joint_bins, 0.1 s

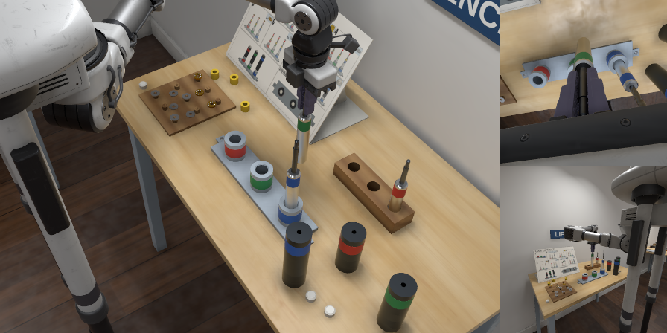R joints -44 96 81 117 81 94 106, 655 -110 252, 1 0 -100, 0 -100 0, 11. Torso joints 664. Base. Camera 67 -784 1074, 37 55 -75, 83 -55 0

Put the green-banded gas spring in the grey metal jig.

120 127 126 141 126 128 123 0 128 128 128 128
